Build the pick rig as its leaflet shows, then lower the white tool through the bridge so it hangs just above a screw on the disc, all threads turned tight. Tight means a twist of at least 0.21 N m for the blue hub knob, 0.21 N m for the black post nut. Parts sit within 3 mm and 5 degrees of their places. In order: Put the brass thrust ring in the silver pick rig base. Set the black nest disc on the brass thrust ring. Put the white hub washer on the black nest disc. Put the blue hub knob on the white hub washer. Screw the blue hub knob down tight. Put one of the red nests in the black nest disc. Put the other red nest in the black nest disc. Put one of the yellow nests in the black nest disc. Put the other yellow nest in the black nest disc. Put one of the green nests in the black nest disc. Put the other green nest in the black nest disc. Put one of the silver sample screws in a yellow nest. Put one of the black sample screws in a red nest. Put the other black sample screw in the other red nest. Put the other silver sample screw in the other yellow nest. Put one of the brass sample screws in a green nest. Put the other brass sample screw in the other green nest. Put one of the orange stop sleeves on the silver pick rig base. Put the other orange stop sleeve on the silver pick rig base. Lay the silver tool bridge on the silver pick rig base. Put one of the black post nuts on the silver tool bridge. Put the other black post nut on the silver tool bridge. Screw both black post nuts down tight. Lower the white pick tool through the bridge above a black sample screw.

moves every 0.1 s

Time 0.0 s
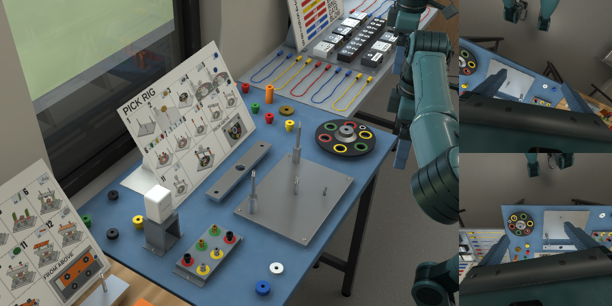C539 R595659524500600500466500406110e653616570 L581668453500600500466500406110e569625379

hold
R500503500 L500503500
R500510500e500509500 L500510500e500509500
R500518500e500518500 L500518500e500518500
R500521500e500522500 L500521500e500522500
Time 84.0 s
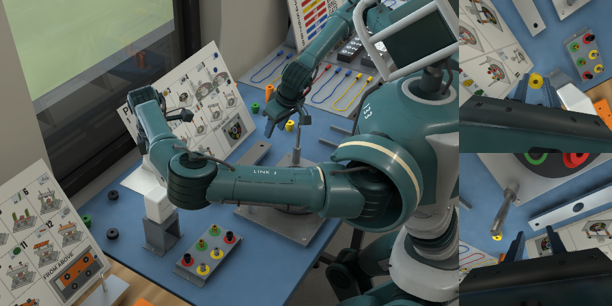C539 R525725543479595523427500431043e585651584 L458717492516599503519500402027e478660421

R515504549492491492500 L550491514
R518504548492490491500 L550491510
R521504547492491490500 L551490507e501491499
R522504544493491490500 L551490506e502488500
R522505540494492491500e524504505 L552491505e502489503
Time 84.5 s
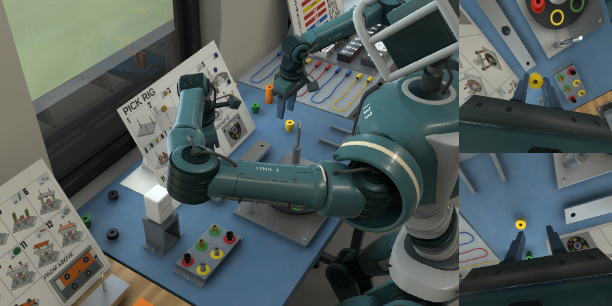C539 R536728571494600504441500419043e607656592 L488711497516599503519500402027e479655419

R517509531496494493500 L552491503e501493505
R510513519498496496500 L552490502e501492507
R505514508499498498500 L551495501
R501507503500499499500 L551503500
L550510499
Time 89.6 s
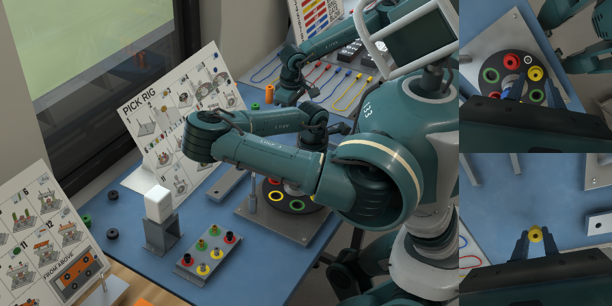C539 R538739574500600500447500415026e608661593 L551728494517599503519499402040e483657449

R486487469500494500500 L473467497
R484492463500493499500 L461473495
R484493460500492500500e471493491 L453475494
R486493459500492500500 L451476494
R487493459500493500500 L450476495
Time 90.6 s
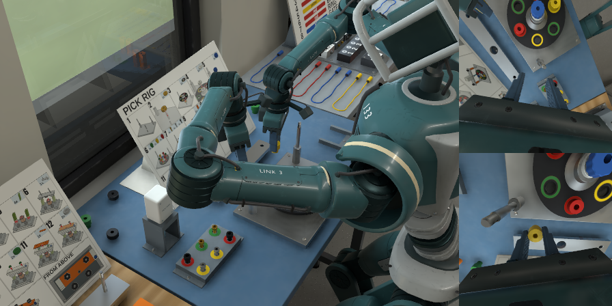C539 R525731532500600501472501404026e579656582 L500706489517598503519500402043e480651413

R495493458499493500500e474493480 L444499493499502504500
R496494457499492500500 L443499493499503507500
R497495457500492500500 L443499493499504509500
R499498457500493500500 L442500493498505510500
R500501458500493500500 L442499494498505510500
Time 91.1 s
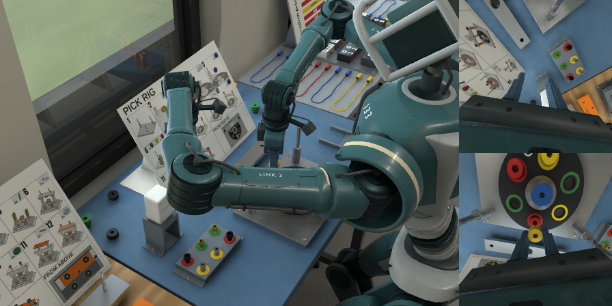C539 R523728508501600501486501401026e564654570 L469706486504600500512500401043e480652411

R501505461499493501500 L442499494499505510500
R502509467499494501500 L443500494499505511500e500498505
R502513475500495500500 L443506494499505511500e499500508
R501514486 L446514496499504510500e498506510
R501511494 L448522496500504510500e497510510
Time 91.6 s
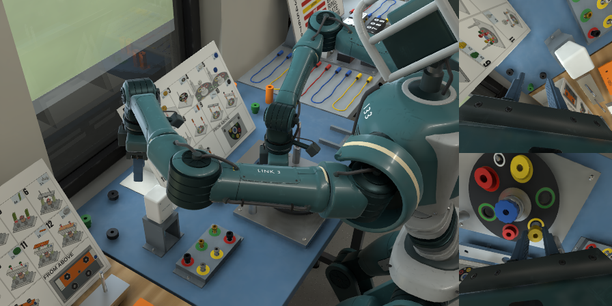C539 R524734495500600501494501400026e555657559 L439709484487599500504500400043e479654415

L450526496500505510500
L449527496500505510500
L449527496500504509500
L451527496501504509500
L452526497501504509500
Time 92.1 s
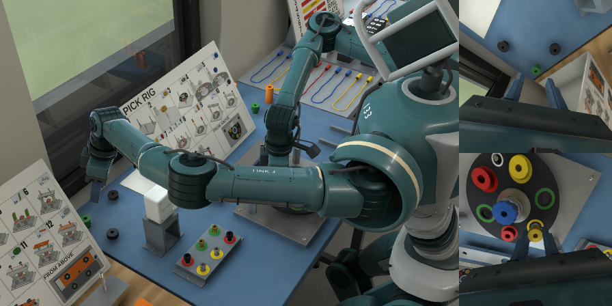C539 R524735495500600501494501400026e555658559 L412723481472596502497501400043e478662423

L461524498500504508500
L476522500500503505500
L488516501501501503500
L496508502501500502500
L499502501
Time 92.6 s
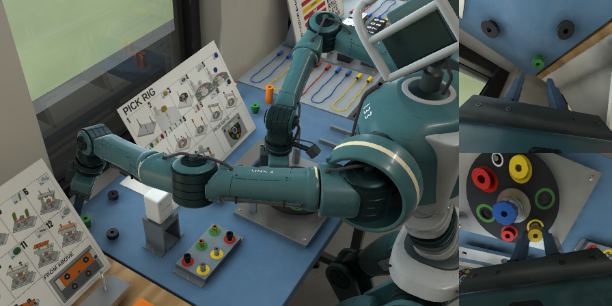C539 R524735495500600501494501400026e555658559 L403731481467594504494501400043e478669430

hold
hold
R499504500 L501507500
R499507501 L501516500
R500509500 L501523499
R500509500 L502525499
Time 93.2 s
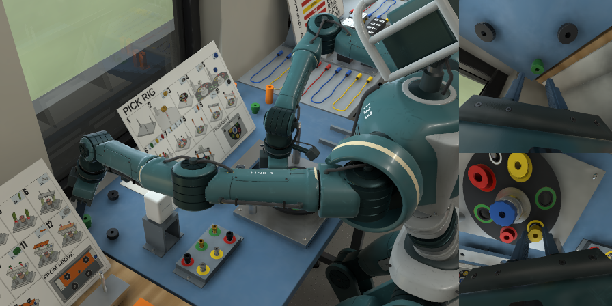C539 R524737495500600501494501400026e555659559 L403737481466594504494502400043e478672431

R500510500 L501521500
R500509500 L501515500
R500506500 L500508500
L500503499
hold
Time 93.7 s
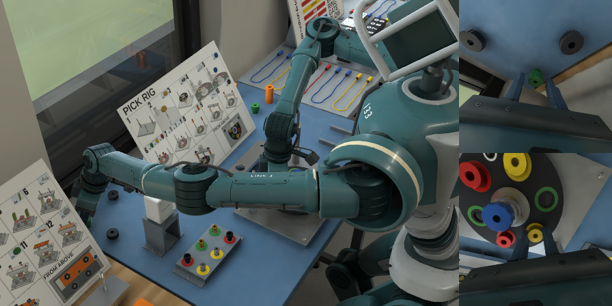C539 R524740495500600501494501400026e554661559 L403744481466594504494502400043e479675432

L500499500500501500471
hold
L500500500500500500500
hold
hold
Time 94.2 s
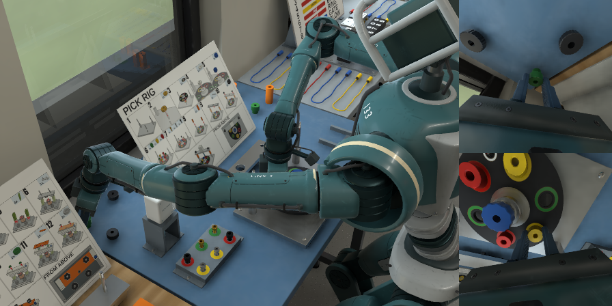C539 R524740495500600501494501400026e554661559 L403744481466594504493502400027e479675431

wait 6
L500501500
hold
hold
R500501500500500500514
hold
hold
hold
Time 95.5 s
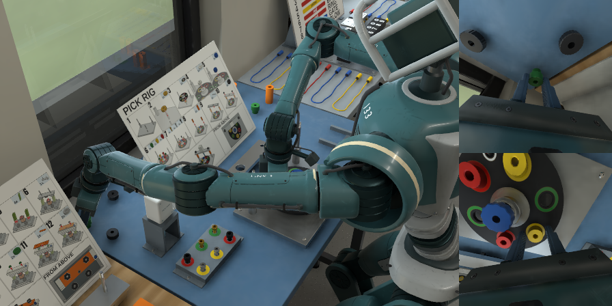C539 R524740495500600501494501400040e554661559 L403744481466594504493501400027e479675431

R500496500 L501496500
R500489500 L503488501500499500500
R499480505500501500503 L513478503500497500500
R499473513500503500500 L528472505500494500500
R498475525500507500500 L538470506500491500500
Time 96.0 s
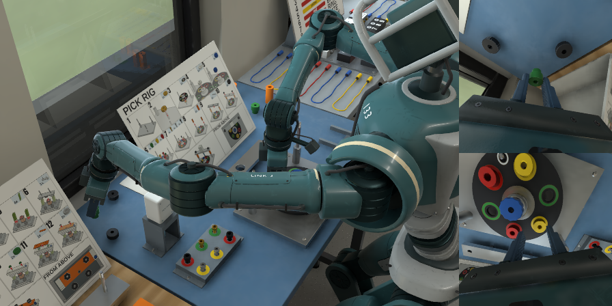C539 R523733497500600501492501400043e557657561 L409736482466594502498501400027e478669425

R496483539500512500500 L544469507500490499500
R495491549500514500500e526492528 L546470508500489499500
R495494554500515500500 L547471509500489499500
R495495555500515500500 L549474508499489499500e503479494
R495495555500515500500 L550476508499488499500
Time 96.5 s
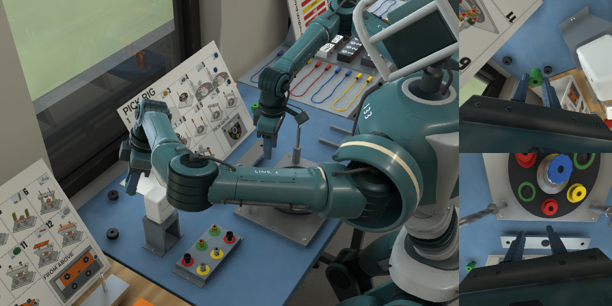C539 R521727526500600500465500406043e571653576 L437719485466594494519501402027e478657417

R495495555500515500500 L551480508500488499500
R495495555501515500500 L552484508500488500500
R494495554501515500500 L553487508500488500500
R494494554500516500500 L554487508500487499500
R495495555500516500500e518498509 L555487508500487499500
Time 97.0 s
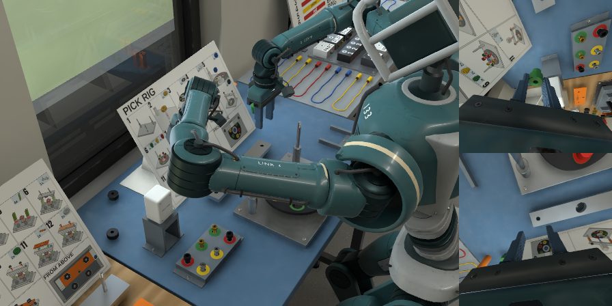C539 R518724555500600500439500420043e585654585 L465711488468594487541501409027e479651419

R495495554500515500500 L554487507500488499500
R494494555501515500500 L555488507500488499500e503488520
R495495554500515500500 L555487507499487499500e504486523
R495497554500515500500 L555487506499487499500e506486526
R495499553501515500500 L555487505500488499500
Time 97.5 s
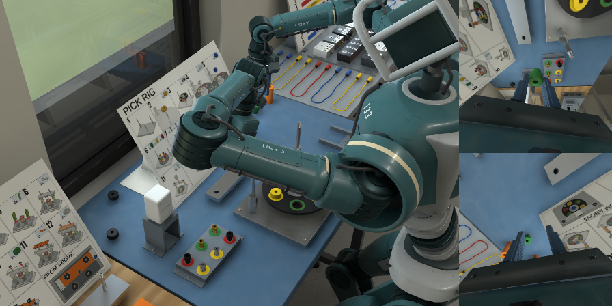C539 R516721585500600499420500440043e590655587 L494704490473594480560500420027e481644430

R495507548501514500500 L555491503500488500500
R496520541501512500500 L555496502500487500500
R497528532501509500500 L552507502500488499500
R498525519501505501500 L545522500500490499500
R498517509500502501500 L539535498500491499500
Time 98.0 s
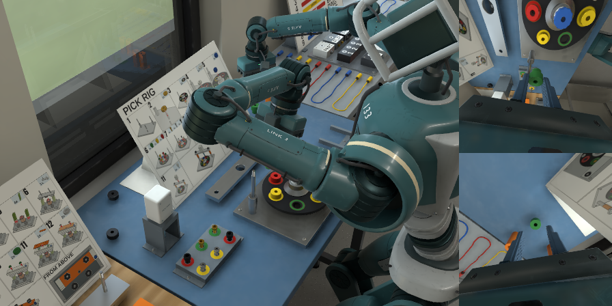C539 R515731602500600500411500455043e587662587 L520709490477594474575500434027e485642445

L535542497500492499500e505515528
L532544496500493499500e506520528
R500500499 L531544494500494500500e506523527
L525537493501495499500
L516528495501496499500
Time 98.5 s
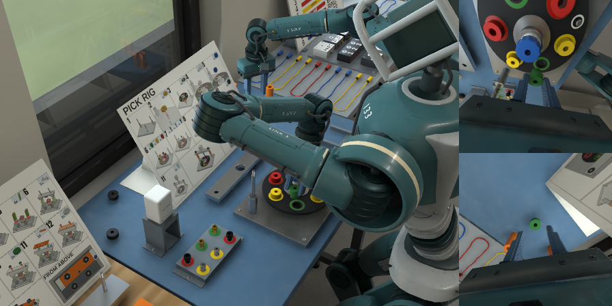C539 R514733602499600499411499455043e587663587 L536730487481594472582500443027e489653459

L508518497
hold
L501501500500500500500
hold
hold
R500508500 L500503500
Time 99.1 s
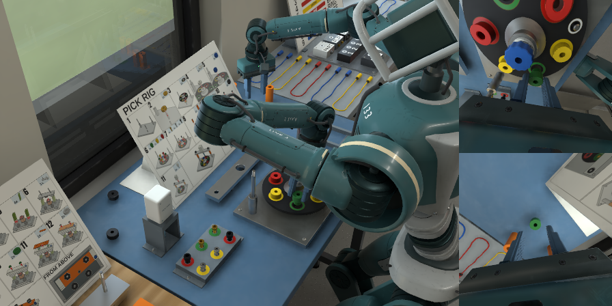C539 R514733602499600500411499455043e587663587 L537734486482594472583500444027e489656461

R500516500 L500506500
R500523500 L500508500
R499525500 L500509500
R500522500 L501509500
R500515501 L501509500
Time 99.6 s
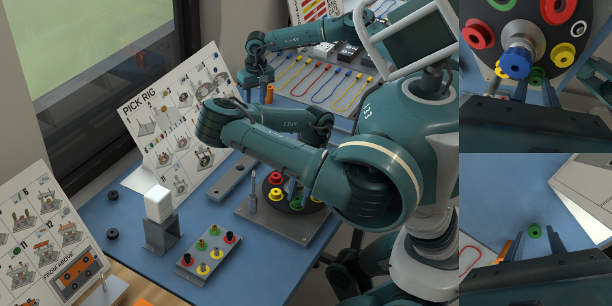C539 R514743602500600499411499455043e585668586 L537738486481594472583500444027e489659462

R500507501
R500503500 L500502500
hold
R500500500500500500471
hold
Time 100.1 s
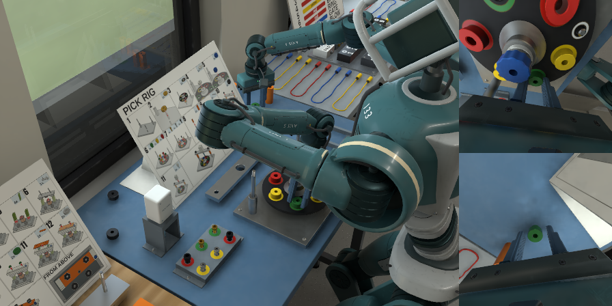C539 R514745602500600499411499455042e585669586 L537739486481594472583500444027e489659462

hold
hold
hold
hold
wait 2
L501501500500499500513
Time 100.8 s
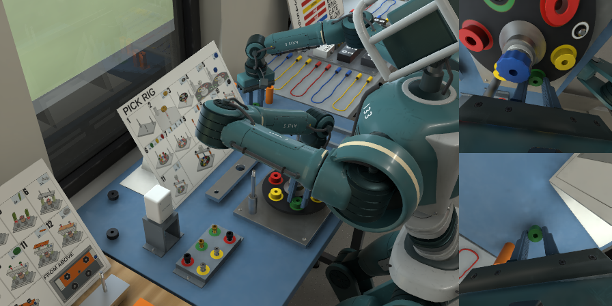C539 R514745602500600499411499455026e585669586 L537739486481594472583500445027e489659462

hold
L500501500
hold
R500495500 L500496500
R500488500 L500488500500501500500
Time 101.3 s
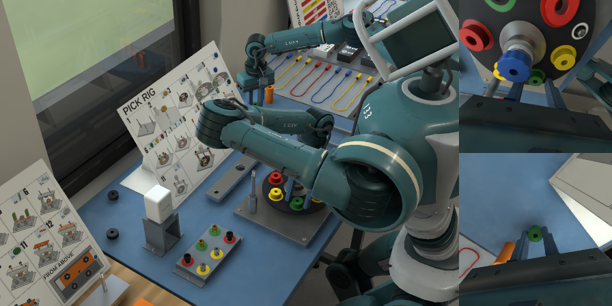C539 R514745602500600500411499455026e585669586 L537739486482594471584500445040e489659462

R500477499 L496480498500504500489
R501466496 L490474494501508499500
R501463487 L482477488503515497500
R503470474e508478502 L473487482504524496500
R505480463 L466496477504530495500
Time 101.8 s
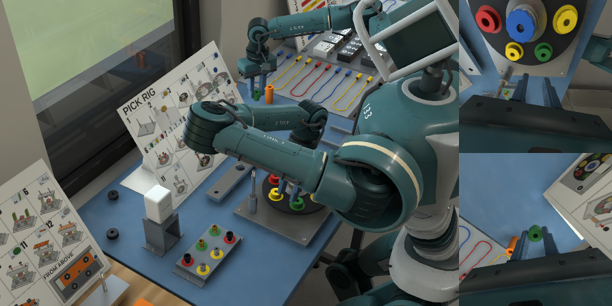C539 R515728595499600500411499455026e588660587 L528728481479596482564500424029e484652449

R506488455 L463500475504532494500
R507491450 L462501475504533494500e490498424
R508492449 L463502474503534493500
R509492449 L464502473502534493500
R510493448 L463503473501535493500
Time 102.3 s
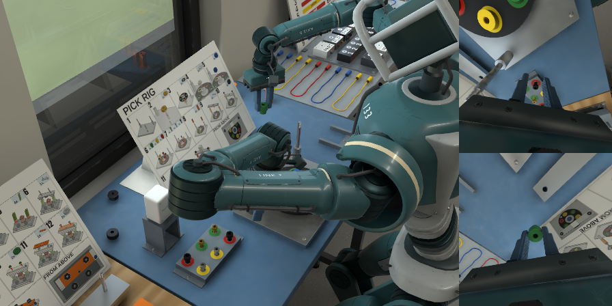C539 R519723568499600500411500455026e591654587 L507729467486599499509501400029e480653408

R510492449 L463503473500535493500
R511492449 L463503472499534493500
R512493450 L466503473498532493500
R514492451 L469505475497530494500
R515493452e487488490 L477509481497523496500
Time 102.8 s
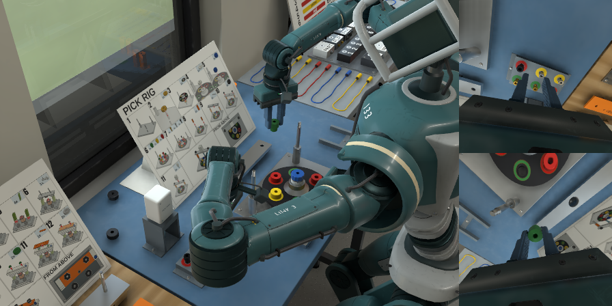C539 R526719541499600500411500455026e586649584 L489731454499600502452501412029e490659380

R517494453 L486514489498514498500
R518500457 L493513495499507499500
R518510464
R517522471
R517533478 L500500500
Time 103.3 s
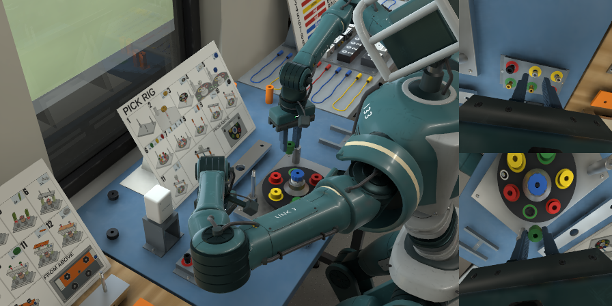C539 R535725521500600500411500455026e578648579 L486735452500600500445500417029e491661379

R515534485
R510527491
R505516496
R502507499
R501501500e499496498
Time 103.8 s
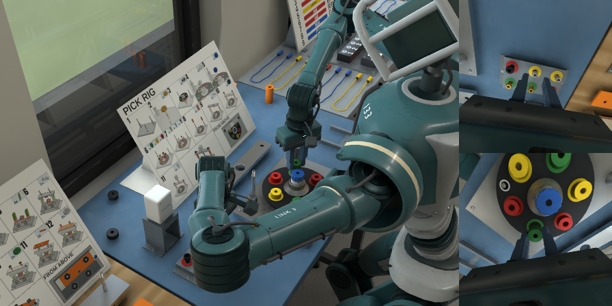C539 R538735518500600500411500455026e574654578 L486735452500600500445500417029e491661378

Re500495499
hold
hold
R500504500 L500507501
R500507500 L500514501e497501504
